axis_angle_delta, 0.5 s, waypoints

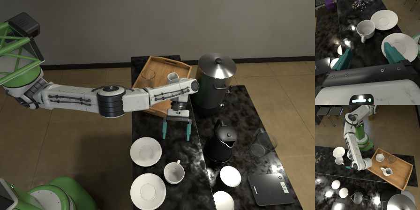R 630 -524 116, -65 -46 -61, -59 81 1, 94. Camera 225 -726 916, 48 37 -79, 64 -77 3

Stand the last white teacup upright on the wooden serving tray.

position: -2.0 -2.8 -3.0; rotation: -0.15 0.01 -0.99 5.2
